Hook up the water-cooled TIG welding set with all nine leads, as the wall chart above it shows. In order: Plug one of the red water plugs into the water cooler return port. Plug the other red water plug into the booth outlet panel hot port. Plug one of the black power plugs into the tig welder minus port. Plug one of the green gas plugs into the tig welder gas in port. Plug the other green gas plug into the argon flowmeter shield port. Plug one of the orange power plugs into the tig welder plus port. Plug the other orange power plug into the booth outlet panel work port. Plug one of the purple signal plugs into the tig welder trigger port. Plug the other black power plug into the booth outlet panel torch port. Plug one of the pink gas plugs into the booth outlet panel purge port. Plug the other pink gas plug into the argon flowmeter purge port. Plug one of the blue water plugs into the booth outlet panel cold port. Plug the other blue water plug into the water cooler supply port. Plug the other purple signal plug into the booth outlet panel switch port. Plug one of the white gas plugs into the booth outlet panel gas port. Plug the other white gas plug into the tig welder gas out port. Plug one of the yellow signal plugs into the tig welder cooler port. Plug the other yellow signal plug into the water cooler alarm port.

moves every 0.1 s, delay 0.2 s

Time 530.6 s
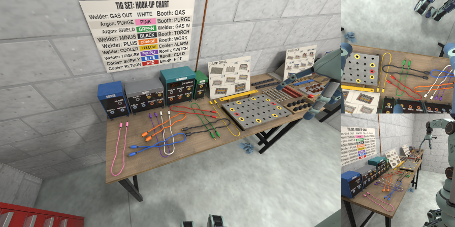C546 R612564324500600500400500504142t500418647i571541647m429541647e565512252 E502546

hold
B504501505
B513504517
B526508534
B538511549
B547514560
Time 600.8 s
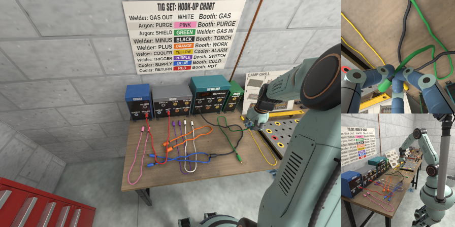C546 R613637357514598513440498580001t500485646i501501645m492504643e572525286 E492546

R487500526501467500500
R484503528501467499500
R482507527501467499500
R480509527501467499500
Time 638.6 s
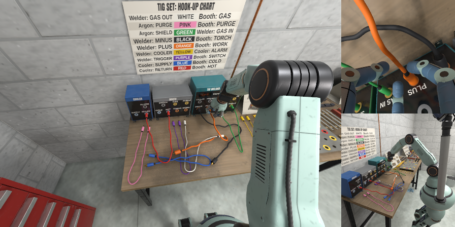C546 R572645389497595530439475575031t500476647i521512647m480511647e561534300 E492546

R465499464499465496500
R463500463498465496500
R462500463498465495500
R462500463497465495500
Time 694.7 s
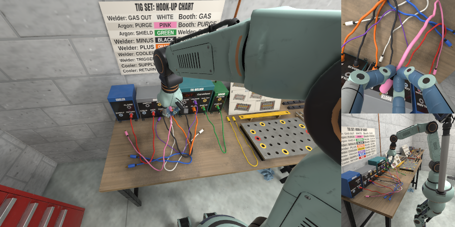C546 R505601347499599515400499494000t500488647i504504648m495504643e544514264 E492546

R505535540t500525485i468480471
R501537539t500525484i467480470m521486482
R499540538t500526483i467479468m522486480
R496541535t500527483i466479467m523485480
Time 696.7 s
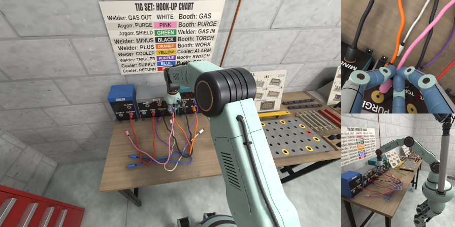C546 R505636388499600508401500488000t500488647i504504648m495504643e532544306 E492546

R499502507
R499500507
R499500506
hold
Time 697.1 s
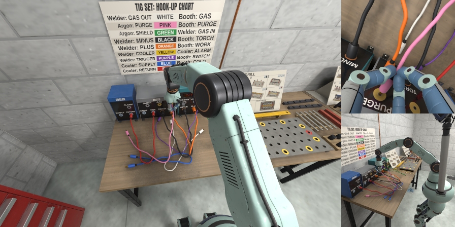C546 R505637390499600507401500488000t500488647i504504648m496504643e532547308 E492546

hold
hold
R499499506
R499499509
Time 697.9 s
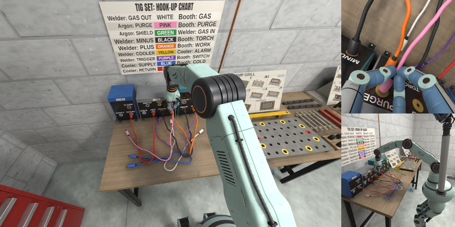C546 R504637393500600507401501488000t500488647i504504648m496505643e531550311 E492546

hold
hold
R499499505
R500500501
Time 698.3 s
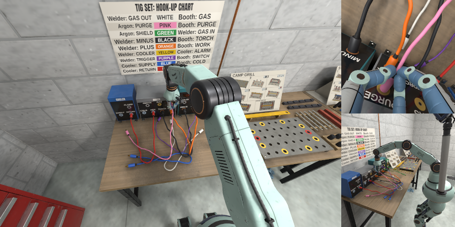C546 R504637395500600506401501488000t500488647i504504648m496505643e530553312 E492546

R500500498
R500500497
R500499498
hold
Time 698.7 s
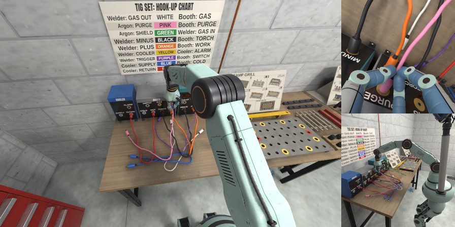C546 R504637393499600508401500488000t500488647i504504648m496505643e531550310 E492546

R500500499
hold
hold
hold
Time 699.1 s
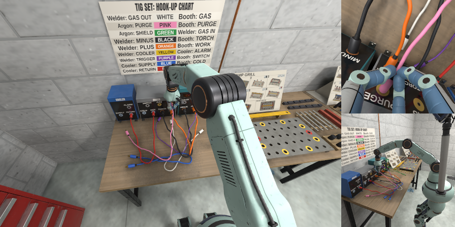C546 R505637393499600508401500488000t500488647i504504648m495504643e531549309 E492546

R500500500t500523485i470481472m519487483
Rt500510493i487491487m506495494
R500500499t500496499i507503497m492503502
R500499498t500492500i513506499m487506504
R500498496t500491501i515506499m485507505
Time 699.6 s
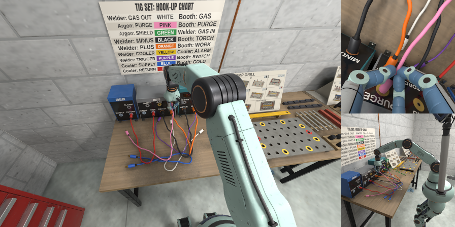C546 R505637393499600508401500488002t500487646i505505647m494505643e531549309 E492546

R501496494i513506501m491505503
R501491493t500498500i505503500
R500486491i501500501m500500499
R494483486m501500500
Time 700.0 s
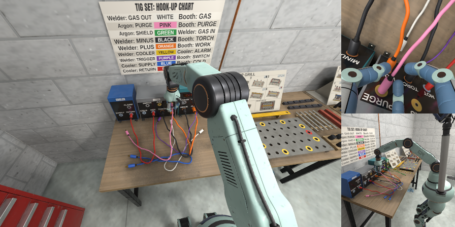C546 R505635390499600508401500488027t500479647i519511646m482511647e532546307 E492546

R485482482500502500500i499499500
R471488480500507501500
R458497481499511501500
R452502482499512501500
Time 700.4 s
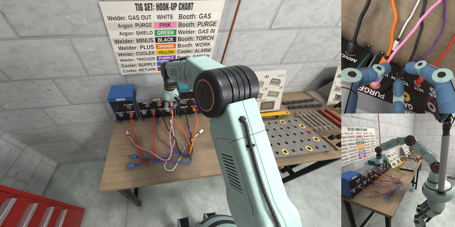C546 R498628383499600508400500492025t500479646i518510647m482511647e530540302 E492546

R450504482499512502500
R451504482499512502500
R451505482499512502500
R451505482500511502500
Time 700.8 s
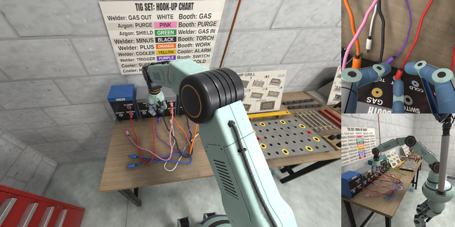C546 R477629376499600507401498510025t500479646i518510646m483511647e520543300 E492546

R451505482500511502500
R450504482499511502500
R451504482499511502500
R451505482499511502500
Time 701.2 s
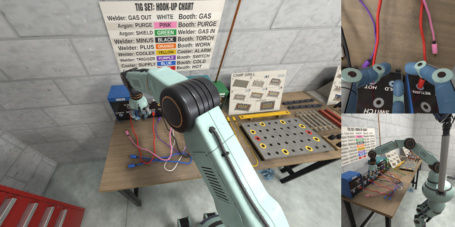C546 R456631368498600507404496527025t500479646i518510646m483511647e510548298 E492546

R453509483499511502500
R463523486499509502500
R473535490499506501500
R485537495500503501500
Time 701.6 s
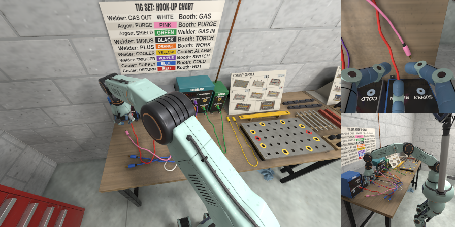C546 R436636361497600506409494542025t500479646i518510646m483511647e499558297 E492546

R495532499
R500523500
R501514500
R501507500
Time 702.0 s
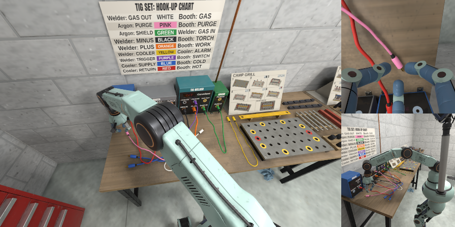C546 R432650359496600506411494545025t500479646i518510646m483511647e495565298 E492546

hold
R500500500
hold
R501500500
R508502502
R514507504
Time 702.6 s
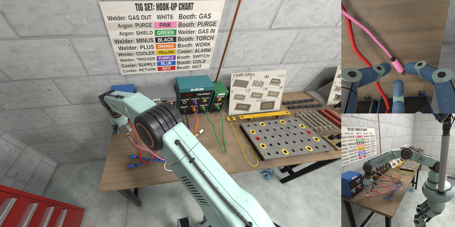C546 R432652359496600506411494544025t500479646i518510646m483511647e495565298 E492546

R511519504
R505530502
R501530500
R500522500
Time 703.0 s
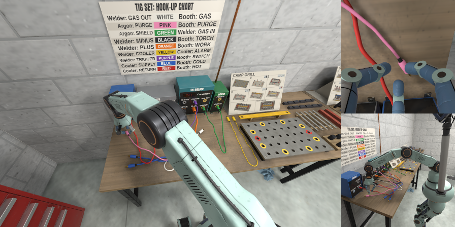C546 R436658361496600506411494544025t500479646i518510646m483511647e496566300 E492546

R500512500
R500507500
R500503500
hold
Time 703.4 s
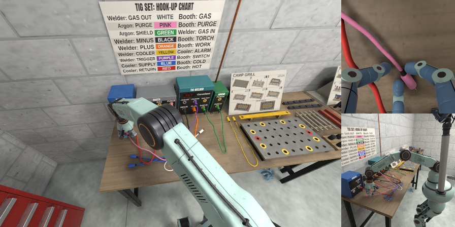C546 R437666361496600506411494544025t500479646i518510646m483511647e495570301 E492546

R500500500
hold
hold
R500500499501500500500t500504500i496498500m505497499
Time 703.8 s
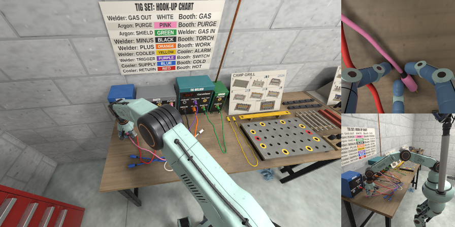C546 R437667361496600506411494544025t500479646i518510646m483511647e495570301 E492546

R499500498502500501500
R499500498504501503500t500504500i496498500m505497500
R500500499505500504500t500505500i496498500m504497500
R500499499505500503500i496498500m504497500
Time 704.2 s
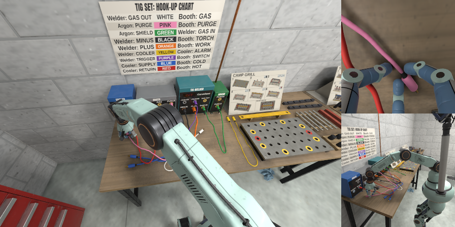C546 R436667360494599509411490545017t500483646i515508647m487508646e496567300 E492546

R499499499503500502500t500504500i499500500m505497500
R499500499502500501500t500505500i501501500m505497500
Rt500505500m505498500
Rt500505500m505497500
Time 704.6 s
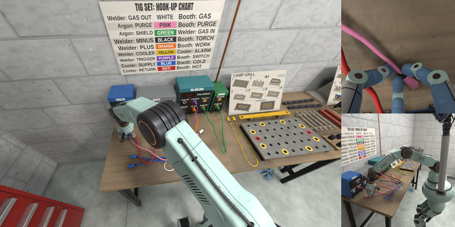C546 R436666360491599514411485544011t500486647i513508647m490505647e497563299 E492546

Rt500505500m505497500
Rt500506500m505497500
Rt500506499m506497499
Rt500507499
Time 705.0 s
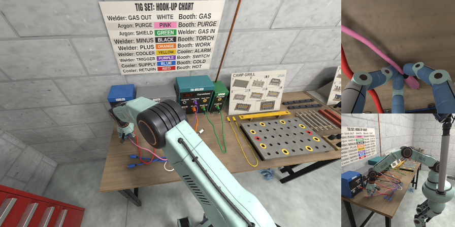C546 R436666360491598515411485544006t500491647i515509647m494503648e497563298 E492546

Rt500507497i494496497m508495495
Rt500513493i485491492m517489489
Rt500516491i481489490m520487486
R500499500t500515491i482489490m520487486
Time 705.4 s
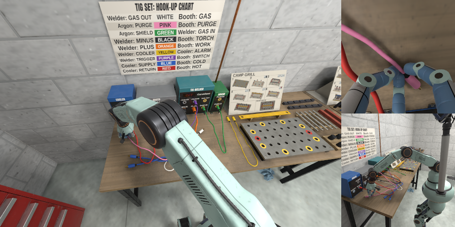C546 R436666360491598515411485544004t500494648i515509647m496504649e497563299 E492546

R500493500
R500485500m519487486
R500483500
R500486500
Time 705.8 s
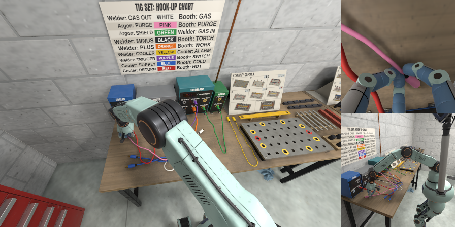C546 R436664360491598515411485544002t500495647i514509647m496504649e497561298 E492546

R500493500
R500498500
hold
hold
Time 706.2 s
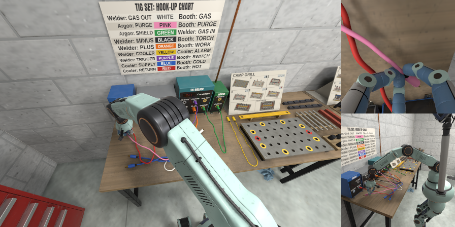C546 R436660360491598515411485544002t500495647i514509647m496504649e498559297 E492546

R503486497500502500500
R506472492501505500500
R509458487501508501500t500516491i481489489m521486484
R512452485501509500500
R515448484501509500500t500517490i480488488m522485483
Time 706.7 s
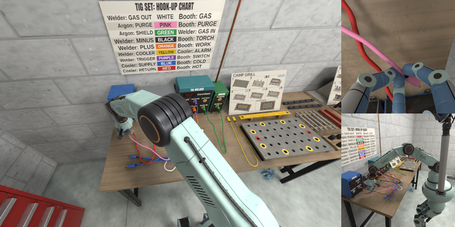C546 R438652358491598516414484548002t500495647i514508647m496504649e501551293 E492546

R518449484501509500500t500519488i477486485m525484480
R523452484501508500500t500522486i474485482m528482476
R527454484501508500500t500524483i471483479m531480472
R530455485501509500500t500526481i469482476m533479468
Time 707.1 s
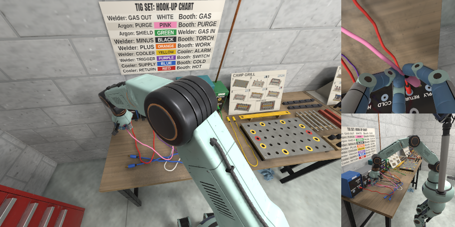C546 R446627350492598520422482560002t500495647i514508647m496504648e511534284 E492546

R533457485501510500500t500527480i468481474m534478466
R537461485501509500500
R540463485501508500500m534478467
R541463485501508500500i468482475
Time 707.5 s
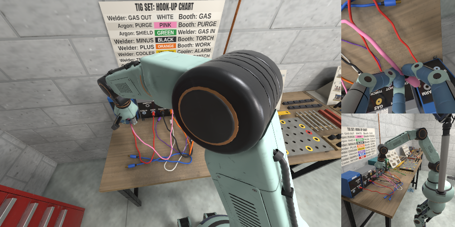C546 R458611344494597523430479568001t500495647i513508646m496504648e525522273 E492546

R541464485501508500500t500527481
R542465486500508500500
R543466487500507500500
R545469489501507500500
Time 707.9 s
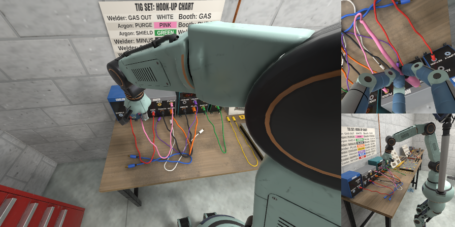C546 R476596338495597526438477575001t500495647i513508646m496504648e540513261 E492546

R547473491501508500500
R550477494500507500500
R553481497500505499500
R554487501500503499500
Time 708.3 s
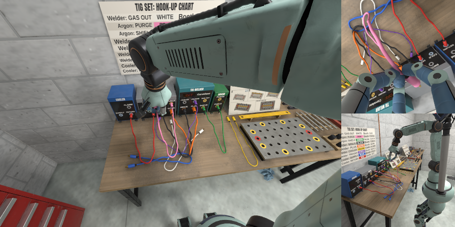C546 R496583333497596527447475581001t500496647i514507646m496504648e552509247 E492546

R555492504
R555497507
R556501510
R556504512
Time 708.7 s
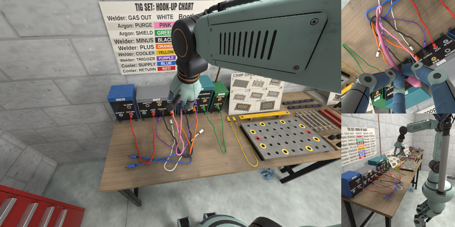C546 R519578333498596528450475583001t500496647i514507646m496504648e557508237 E492546

R555505512
R555506513
R556508514
R554510516
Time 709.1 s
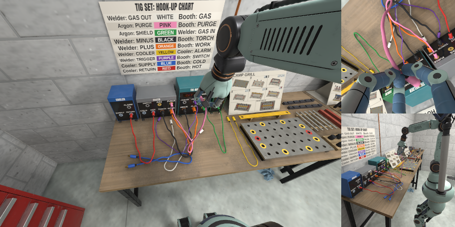C546 R546580338498596527450475583001t500496647i514507646m496504648e553508236 E492546

R552514519
R548519523
R546523527
R541528530
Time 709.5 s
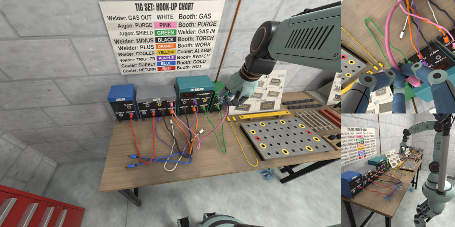C546 R566585345498596527450476583001t500496647i514507646m497504648e552509246 E492546

R536532532
R530536534
R526538536501501500500
R522539536
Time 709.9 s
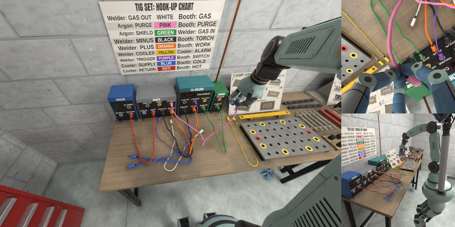C546 R582597357498596527450476583001t500496647i514507646m497504648e558513264 E492546

R520540535
R517542536
R513543535
R507545535
